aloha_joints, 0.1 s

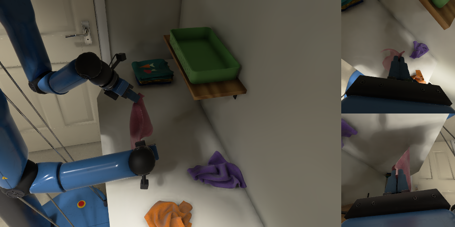R joints 6 -9 110 44 -93 -93, 413 -98 1005, 16 68 -72, -98 4 -18, 7. L joints -47 -3 134 -35 -106 -117, 408 41 1146, 61 15 -78, 48 -85 21, 4. Torso joints 842. Base. Camera 304 -658 1759, 24 68 -70, 96 -27 7
[-0.824, -0.055, 2.333, -0.606, -1.849, -2.035, 0.04, 0.111, -0.153, 1.916, 0.762, -1.628, -1.615, 0.07, 0.842, 0.000, 0.000, 0.000]

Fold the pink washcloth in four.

[-0.790, -0.052, 2.338, -0.584, -1.896, -1.942, 0.04, 0.069, -0.181, 1.993, 0.686, -1.610, -1.560, 0.00, 0.842, 0.000, 0.000, 0.000]
